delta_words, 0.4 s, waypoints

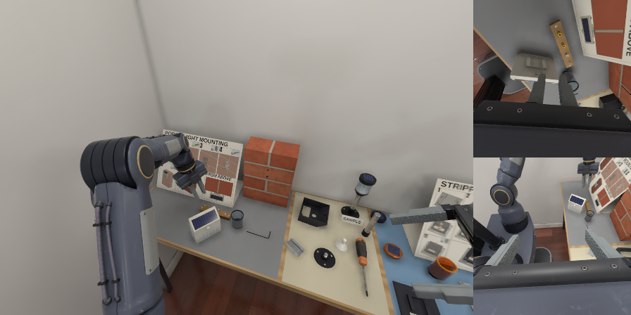R 272 304 169, -79 55 27, 32 -1 95, 110. L -143 573 547, 26 97 -4, 73 -16 67, 22. Base. Camera 746, 0 59 81, 100 0 0

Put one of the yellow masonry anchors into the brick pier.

R right 0 L right 9 down 103 away 54 tipaway 5 cw 16 tipleft 14 B500500500
